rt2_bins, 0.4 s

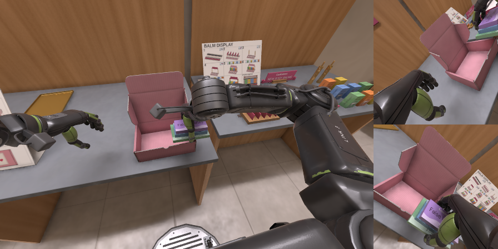R 405 -96 1013, 0 0 -100, 100 0 0, 69, tips 16 4 124, 21 89 125, 4 89 125, -12 89 122, -28 84 109. L 444 216 1018, 17 -9 -98, -85 48 -19, 50, tips 15 -14 124, 21 -79 126, 4 -80 125, -12 -79 121, -28 -82 109. Base. Camera 101 -18 1357, 68 -16 -71, -23 -97 0

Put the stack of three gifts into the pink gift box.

0 157 178 102 128 128 128 110 128 128 128 129 128 128 128 128 128 127 128 128 128 128 128 128 128 128 128 128 128 121 128 128 128 128 128 128 128 128 128 128 128 128 128 128 128 128 128 128
